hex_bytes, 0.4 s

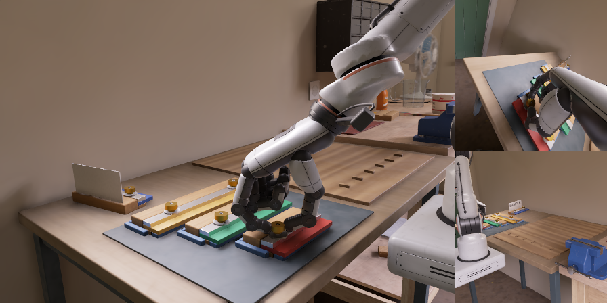R 71 282 583, 1 100 1, -97 1 23, 6, tips 18 46 155, 31 84 157, 9 63 98, -14 58 88, -31 58 79. Camera 317, -1 24 97, 100 4 0

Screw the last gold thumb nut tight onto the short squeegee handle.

801800800800800800EEC80A77F8247D5882823800800800800800800800800800
